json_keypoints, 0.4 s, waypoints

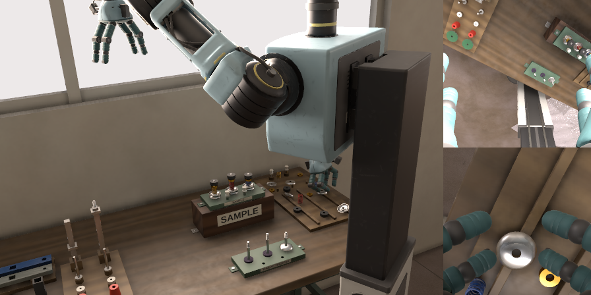R 212 -461 32, -34 2 -94, 5 100 0, 35, tips 19 -26 110, 19 26 110, -19 26 110, -19 -25 110. L 560 115 606, 0 0 -100, 0 -100 0, 112, tips 19 66 131, 19 -66 131, -19 -66 131, -19 66 131. Base. Camera -323 847 777, 57 -73 -37, -80 -59 -5
{"right": {"points": [253.5, -463.5, 144.2, 210.8, -488.6, 31.4, 213.6, -433.3, 31.7], "thumb": [18.6, -25.9, 110.3], "index": [18.6, 25.7, 110.3], "middle": [-18.6, 25.8, 110.3], "ring": [-18.6, -25.5, 110.0]}, "left": {"points": [559.8, 114.3, 726.1, 559.5, 48.7, 605.9, 559.5, 180.4, 606.2], "thumb": [18.6, 66.1, 131.0], "index": [18.6, -66.1, 131.0], "middle": [-18.6, -66.1, 131.0], "ring": [-18.6, 66.1, 131.0]}, "base": [0.0, 0.0, 0.000]}

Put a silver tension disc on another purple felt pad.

{"right": {"points": [252.4, -463.4, 134.6, 210.8, -479.3, 21.8, 212.2, -443.7, 21.9], "thumb": [18.6, -14.9, 109.3], "index": [18.6, 15.5, 109.3], "middle": [-18.6, 15.5, 109.3], "ring": [-18.6, -14.5, 109.0]}, "left": {"points": [559.1, 114.5, 726.3, 558.9, 48.9, 606.3, 559.0, 180.6, 606.4]}, "base": [-0.2, 0.2, 0.000]}
